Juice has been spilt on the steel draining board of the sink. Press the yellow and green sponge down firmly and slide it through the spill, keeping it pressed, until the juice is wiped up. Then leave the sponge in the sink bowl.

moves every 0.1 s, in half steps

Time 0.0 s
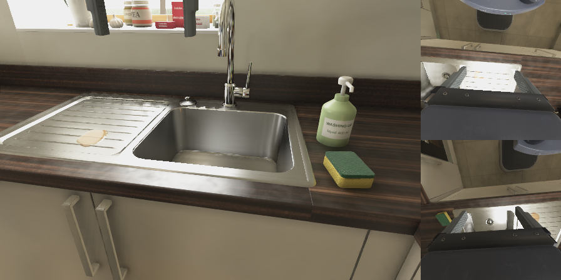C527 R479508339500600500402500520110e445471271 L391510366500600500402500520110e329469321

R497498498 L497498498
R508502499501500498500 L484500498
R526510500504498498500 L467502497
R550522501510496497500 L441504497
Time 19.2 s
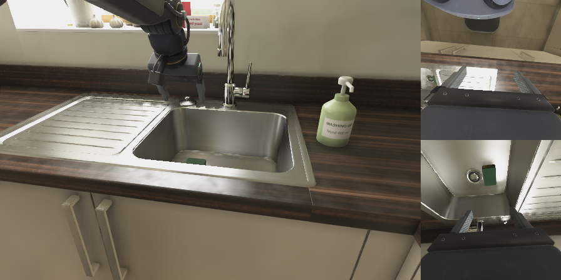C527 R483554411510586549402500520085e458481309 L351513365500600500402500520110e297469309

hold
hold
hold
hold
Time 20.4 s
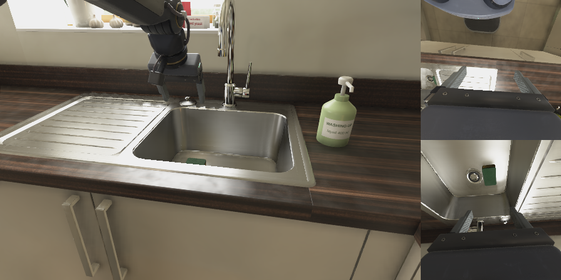C527 R483554411510586549402500520085e458481309 L351513365500600500402500520110e297469309

done
